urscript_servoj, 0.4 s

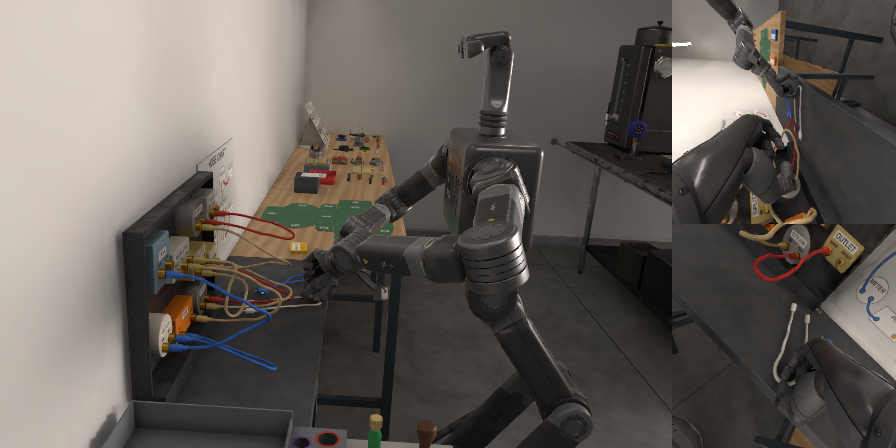R joints 38 37 -72 115 18 -67 62, 391 -66 818, -2 8 -100, 96 28 0, 0, tips 17 36 108, 19 51 108, 7 45 63, -10 43 56, -22 42 50. L joints 64 79 -83 125 95 -22 -84, 409 215 973, 71 -12 -70, 17 99 0, 10, tips 17 -29 106, 18 -65 108, 7 -44 74, -10 -40 66, -21 -39 60. Torso joints 347. Base. Camera 309 1445 1513, 3 -96 -29, -100 -4 4
servoj([0.6668, 0.6527, -1.2537, 2.0113, 0.3102, -1.1727, 1.0744]) # right
rq_move(255) # right
set_thumb([0.017, 0.036, 0.108]) # right
set_index([0.019, 0.051, 0.108]) # right
set_middle([0.007, 0.045, 0.063]) # right
set_ring([-0.010, 0.043, 0.056]) # right
set_little([-0.022, 0.042, 0.050]) # right
servoj([1.1141, 1.3826, -1.4549, 2.1799, 1.6544, -0.3871, -1.4587]) # left
rq_move(229) # left
set_thumb([0.017, -0.029, 0.106]) # left
set_index([0.018, -0.065, 0.108]) # left
set_middle([0.007, -0.044, 0.074]) # left
set_ring([-0.010, -0.040, 0.066]) # left
set_little([-0.021, -0.039, 0.060]) # left
set_torso([0.347])
set_base([0.000, 0.000, 0.0000])

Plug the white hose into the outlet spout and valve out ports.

servoj([0.6633, 0.6520, -1.2549, 2.0099, 0.3062, -1.1711, 1.0757]) # right
set_thumb([0.019, 0.050, 0.100]) # right
set_index([0.021, 0.040, 0.102]) # right
set_middle([0.007, 0.044, 0.063]) # right
set_index([0.017, -0.064, 0.108]) # left
set_little([-0.020, -0.039, 0.060]) # left
